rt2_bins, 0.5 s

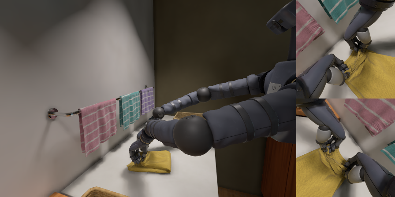R 672 -9 48, -10 3 -99, 81 58 -7, 0, tips 17 47 121, 22 60 126, 4 55 125, -12 51 122, -27 52 110. L 644 93 49, -8 -7 -99, -98 18 7, 0, tips 18 -44 122, 21 -60 127, 4 -54 125, -12 -50 121, -28 -52 109. Base. Camera 313 712 492, 41 -89 -18, -91 -41 -3

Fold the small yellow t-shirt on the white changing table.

0 130 129 127 136 115 126 212 125 98 139 129 145 133 128 140 131 128 135 128 127 136 128 130 129 126 127 117 128 214 124 157 140 129 111 134 128 116 131 128 118 128 128 119 128 128 128 128
